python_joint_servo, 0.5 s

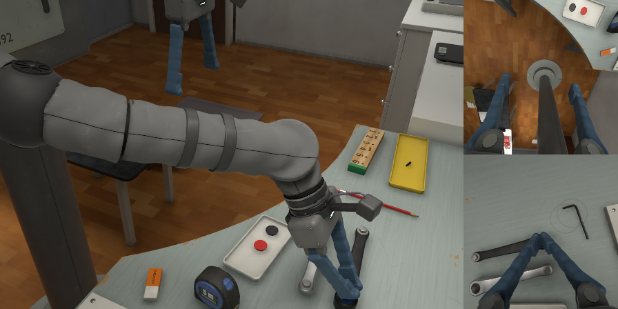R joints 82 5 -105 46 -127 62 -143, 786 -53 44, 50 -1 -87, -1 -100 0, 0. L joints 96 39 -82 124 -120 120 -135, 397 124 251, 0 0 -100, 0 -100 0, 124. Camera 815 -520 588, -38 73 -56, 89 47 1
right.servo_j([1.426, 0.080, -1.834, 0.801, -2.209, 1.074, -2.488])
right.gripper.move(0.000)
left.servo_j([1.678, 0.688, -1.429, 2.161, -2.098, 2.096, -2.363])
left.gripper.move(0.124)

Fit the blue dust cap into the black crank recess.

right.servo_j([1.387, 0.057, -1.834, 0.744, -2.206, 1.036, -2.495])
left.servo_j([1.677, 0.687, -1.431, 2.156, -2.098, 2.095, -2.367])
